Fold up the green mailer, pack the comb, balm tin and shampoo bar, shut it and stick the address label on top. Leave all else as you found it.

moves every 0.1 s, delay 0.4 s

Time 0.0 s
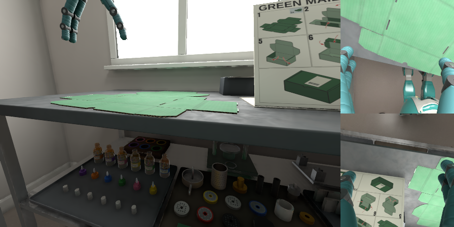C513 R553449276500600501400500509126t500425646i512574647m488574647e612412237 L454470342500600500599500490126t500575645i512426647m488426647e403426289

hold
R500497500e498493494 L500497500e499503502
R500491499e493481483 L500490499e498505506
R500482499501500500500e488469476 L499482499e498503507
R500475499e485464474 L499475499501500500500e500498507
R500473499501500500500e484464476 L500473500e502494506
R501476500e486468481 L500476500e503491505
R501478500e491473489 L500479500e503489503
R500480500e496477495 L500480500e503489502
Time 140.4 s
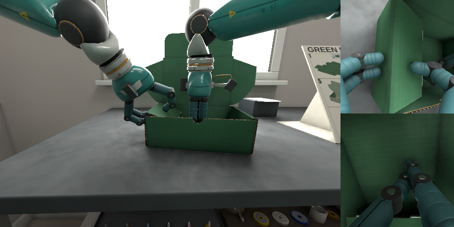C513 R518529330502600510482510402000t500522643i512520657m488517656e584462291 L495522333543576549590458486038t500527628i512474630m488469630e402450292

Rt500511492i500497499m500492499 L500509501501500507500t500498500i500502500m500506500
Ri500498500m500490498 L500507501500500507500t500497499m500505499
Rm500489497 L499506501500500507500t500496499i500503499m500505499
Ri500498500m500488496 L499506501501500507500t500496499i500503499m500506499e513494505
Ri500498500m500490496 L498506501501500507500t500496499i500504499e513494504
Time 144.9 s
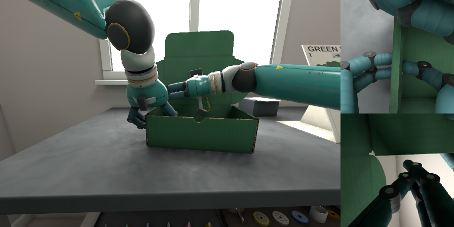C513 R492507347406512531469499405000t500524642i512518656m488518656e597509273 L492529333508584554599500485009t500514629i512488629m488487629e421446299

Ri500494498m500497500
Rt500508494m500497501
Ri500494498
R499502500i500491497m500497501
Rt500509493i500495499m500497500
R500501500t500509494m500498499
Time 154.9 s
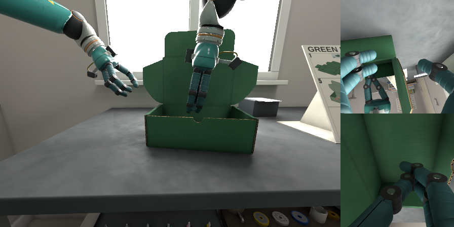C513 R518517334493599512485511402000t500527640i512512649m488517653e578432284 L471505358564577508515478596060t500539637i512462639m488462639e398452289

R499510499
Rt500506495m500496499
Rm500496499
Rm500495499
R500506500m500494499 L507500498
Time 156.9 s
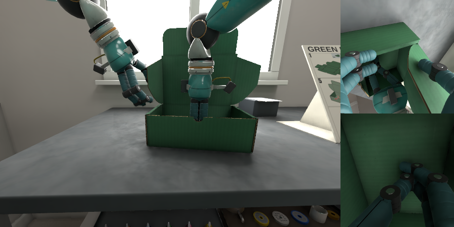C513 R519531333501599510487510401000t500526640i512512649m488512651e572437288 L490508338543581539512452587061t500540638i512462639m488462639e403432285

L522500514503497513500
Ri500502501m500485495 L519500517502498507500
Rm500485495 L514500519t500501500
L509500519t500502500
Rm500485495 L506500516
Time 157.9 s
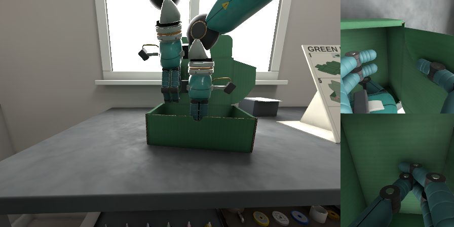C513 R519531333501599511486511402000t500525641i512511650m488509650e572437288 L507507349511587549520450584058t500537637i512462639m488462639e436427295

L485501482499501497500
Rm500485495 L481501486498503491500
Ri500502501 L478501490497504487500
L478502495497504485500
Ri500502502 L478502499496504484500t500499500
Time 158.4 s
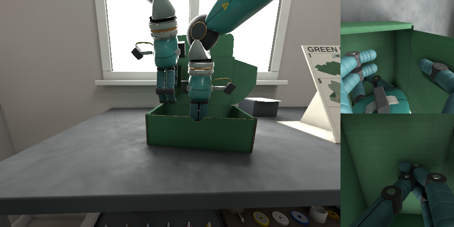C513 R519531333501599511486511402000t500526641i512511649m488509650e572437288 L502508341514586549519450584061t500540637i512462639m488462639e430424292

L476501502495505485500e457515484
L477500504496504488500e465512484
Rm500496498 L487500504498502493500e482507491
Rm500502499
Rm500503499
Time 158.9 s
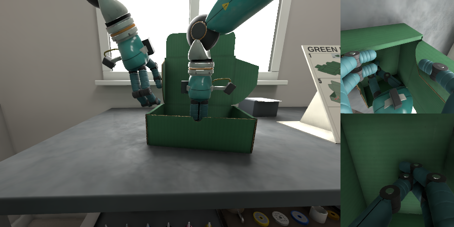C513 R519531333501599511486511402000t500525641i512511650m488509650e572437288 L491508338540582541512451586061t500540637i512462639m488462639e404430285

Rm500503500
Ri500502501m500502500
Rt500507495
L501500499
Ri500502501 L501499499
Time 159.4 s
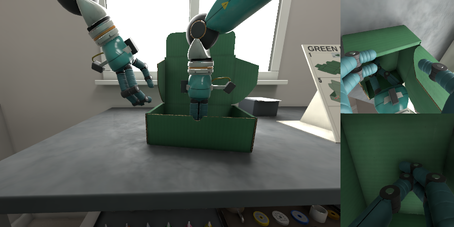C513 R519531333502599511486511402000t500526640i512511650m488511649e572437288 L487507338546580539511452587061t500540637i512462639m488462639e400432283

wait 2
Rt500506496
R500502500m500502501 L499500500t500501502i500498503m500498503
R501485501i500502501 L492496489500503503500t500501503
R502463501500501501500t500506495 L483491476500507507500
R507450499501501502500t500505496 L487487476500513513500
R517451495502499503500t500506496 L498488485499518518500
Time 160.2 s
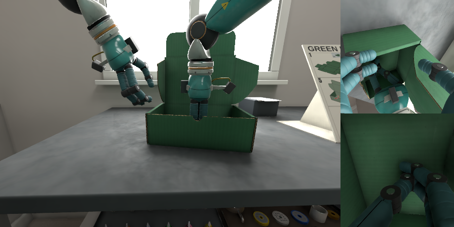C513 R519531333502599511486511402000t500527640i512511649m488511649e572437288 L488507338546580539511452587061t500540637i512462639m488462639e400432283

R529458491504497504500 L506490494498521520500
R538466488505495505500e547480470 L508490497497522519500
R544474487506492508500t500505496e557490465 L506493497498515512500
R548480487506490511500t500504497e564503460 L502497499499506504500
R552488488506488514500e567517456
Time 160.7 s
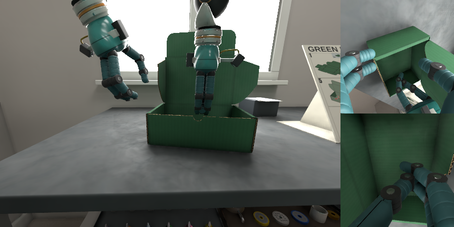C513 R525510332499599514486513402000t500527640i512512649m488512649e584426279 L483502329535589530539457581064t500541640i512460642m488460642e400427280

R554494489507486516500t500506496e564527452
R556496490508486516500 L501500500
R554498489508487516500
R537498493506492511500t500504496
R514499498503497504500t500504497
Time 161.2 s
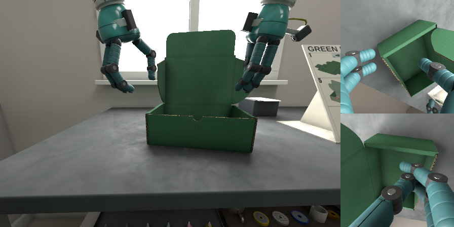C513 R549499326475594523501524403000t500527640i512512649m488512649e618430256 L484500328526594522559466573064t500541640i512460642m488460642e405426282

Rt500505496
Rt500506496
Rt500503498m500503501
R501500500t500493504i500504501m500504501
Rt500465514i500523502m500523502
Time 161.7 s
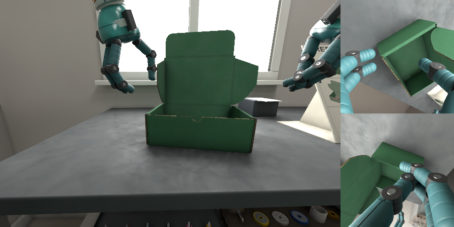C513 R567497323453584527509535407000t500527640i512512649m488512649e630439242 L484500328526594522559466574064t500541640i512460642m488460642e405426282

R500500500t500435516i500545499m500545499
Rt500404509i500555497m500555497
Rt500405509i500559496m500565494
Ri500538493m500542493
Rt500474491i500520495m500519495
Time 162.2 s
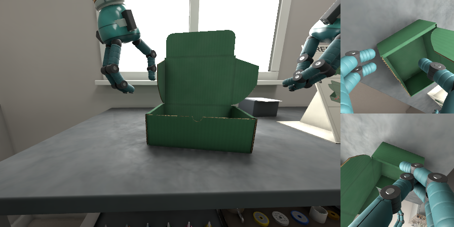C513 R567497323454585526510534407000t500525639i512512649m488512648e630439242 L484500328526594522559466574064t500541640i512460642m488460642e405426282

Ri500510498m500506499
Rt500494497i500504500m500501501
R500501501t500504501i500488501m500488502 L505501500501505503500
R501502505499501502500t500511501i500483501m500483501 L519502500502515509500
R502503508498502503500i500485501m500484501 L530504499503524513500
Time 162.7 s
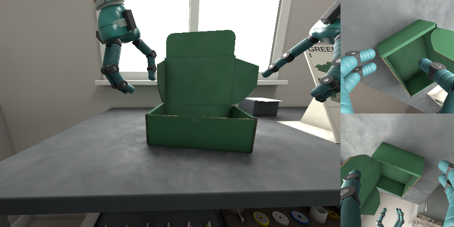C513 R567497323454585526510534407126t500428648i512574644m488576644e630439242 L484500328526594522559466574064t500541640i512460642m488460642e405426282

R502504509498503503500t500507499i500486500m500486500 L535505498502528515500e546496518
R501503509499503503500t500505499i500485501m500485501 L534505498501528515500e548498516
R501503509499503503500t500505499i500486501m500486501 L534506499500529514500e547503515
R501503509499503502500t500507499i500486496m500486496 L533510502499529512500
R502503509499503502500t500509499i500489493m500489493 L531518506497528510500
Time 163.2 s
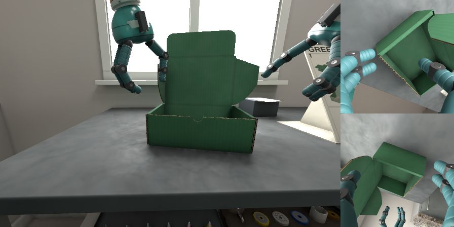C513 R568498325452584526507533406108t500435647i512560645m488560645e630439244 L493501328518596519580474555064t500541640i512460642m488460642e419424289

R502503509499502503500t500509499i500494494 L524529509495525508500
R501503509499502503500t500510500i500497496m500497496 L515540509496517505500
R501503509498503503500t500511497 L508547507498509502500
R501502509498503503500t500511493 L503550504499504500500
R501503509499503503500t500503500i500498499m500498499 L500547501e507521507
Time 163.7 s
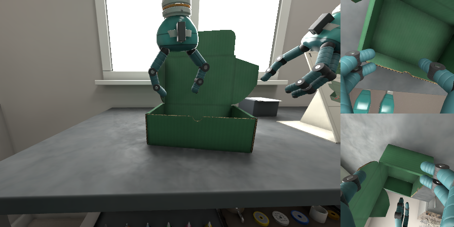C513 R568499330449582526500531405078t500445646i512539641m488540641e629440247 L510508329503599511600496505064t500541640i512460642m488460642e443432297

R501503508499503503500t500499501i500500499m500500499e497500506 L500537500e506516504
R502503508499502502500t500503497i500501500m500500499 L500524500
R502502509499502503500t500510497i500496500m500496500 L500512500
R502506510498503503500t500502496i500501500m500501500 L499512500t500501500
R502504511498503503500t500500497
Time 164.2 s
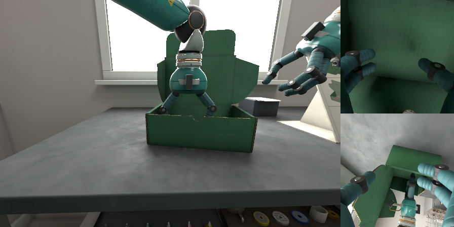C513 R569501335446580527493527404063t500457643i512537639m488537639e627441250 L513533331501600506600500492064t500541640i512460642m488460642e449445302

R502503510498502503500
R502503510498502503500 Lt500502501
R502502509499502502500 Lm500501503
R501502506
R500501503500501500500
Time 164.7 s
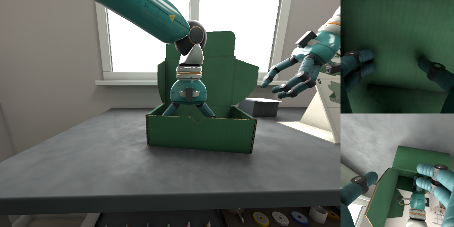C513 R569503340443577527488524404059t500461639i512537638m488537638e626444255 L514535332501600507600500492064t500540639i512460641m488459640e450447302

hold
Lt500502501m500501503
hold
Lt500503502m500501504
R501500502
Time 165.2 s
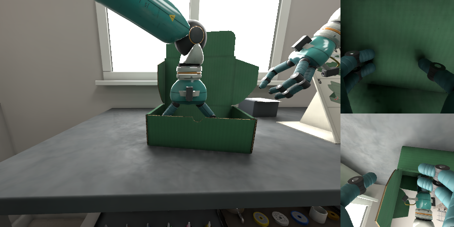C513 R570504342442577527485522404060t500461638i512538638m488538638e625444256 L514535332501600507600500492064t500540640i512460641m488460640e450447302

R501500503
hold
Lt500503501
hold
R500500501
R490500502
R478501503500499500500 Lt500504500
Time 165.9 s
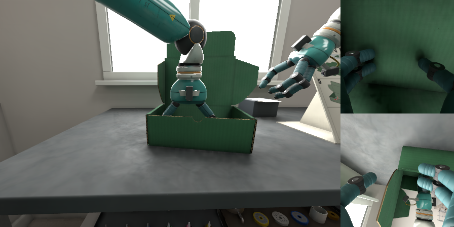C513 R570503343442577527485522404060t500461638i512538638m488538638e625444256 L514534332500600507600500492064t500540641i512460642m488460641e450447302

R474501499
R476500493
R484501486501501500500
R491502482504502498500e506490485
R491505480508504494500 Lm500499504
R486505481512505491500
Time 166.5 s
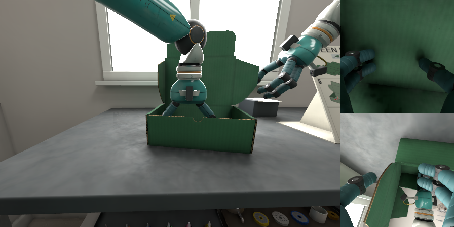C513 R560503341442577526486522404061t500461638i512538638m488538638e623443258 L514534332500600507600501492064t500541640i512460642m488461641e450447302

R481504485512505488500t500502499 Lm500499503
R477503489510505486500t500503499
R475501494506505484500t500503499 Lt500503501
R475500498503505481500t500503499e468478524
R475499504501505480500e467489531
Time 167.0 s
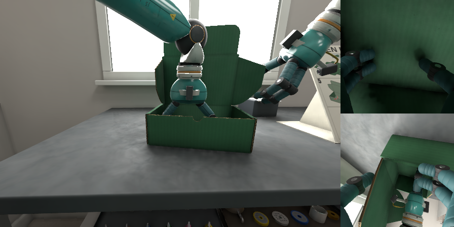C513 R554505331455578543482540410062t500459638i512538638m488538638e624434251 L514534332499600507600501492065t500541640i512460642m488460641e450446302

R475499509499505481500e464496535
R477499514498504482500t500502500e459496534
R480501518498504484500t500501501
R484501522499503488500
R489501524t500499501
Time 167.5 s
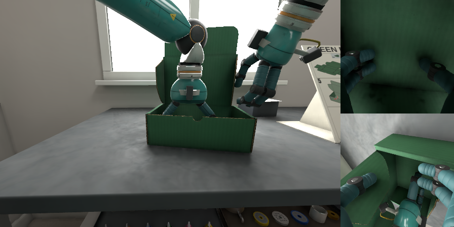C513 R542505330486585551489550414059t500462637i512538638m488538638e607424264 L514534332500600507600501492065t500541640i512460642m488460641e450446302

R494501523 Lm500499503
R498501521 Lt500502501
R500501516t500498500
R500500510t500497500
R500501500
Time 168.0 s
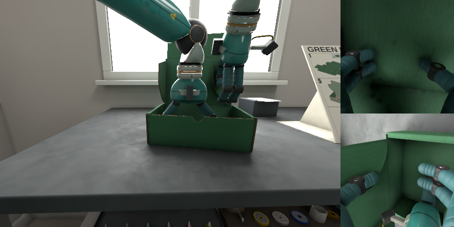C513 R536505341503586550493550414058t500463637i512538638m488538638e591424275 L514534332500600507600501492065t500542640i512460642m488460641e450446303

R500501489t500496500
R503501481t500497501e505492492
R506501479 Lm500498503
R510502480500499504500
R514502482500497510500
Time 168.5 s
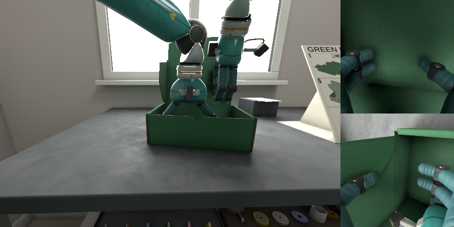C513 R535505342503586550494550414060t500461637i512538638m488538638e591424275 L514534332500600507600500492065t500542640i512460642m488460641e450446302

R518502486500496514500 Lt500501500
R520502490502496516500
R522502493502496516500t500501499
R525502496500496516500
R521501499499496512500e526511474
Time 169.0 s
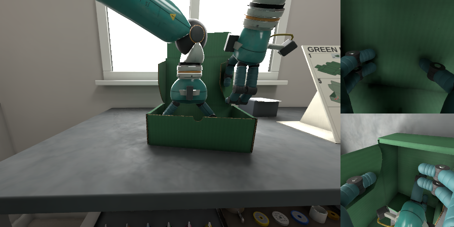C513 R541505331490585551490550414061t500460638i512538638m488538638e605425266 L514534332500600507600500492065t500541640i512460642m488460641e450446303

R511501501500498506500
hold
hold
R500501501
hold
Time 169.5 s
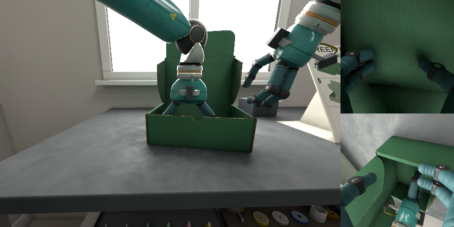C513 R550505329467580551484548414060t500461637i512538638m488538638e622432253 L514534332500600507600501492064t500541640i512460642m488460641e450446303

R502500498499500499500t500498503i500502503m500502503 L499508499
R512496482497500496500 L500487498
R523492465494500493500 L502462496t500501501
R533490461490501486500e515503473 L500442494502498498500t500499500m500500499
R538492466485501480500e507498485 L493441489502496499500m500502498
R542495471483500480500e504499490 L479450485503491498500
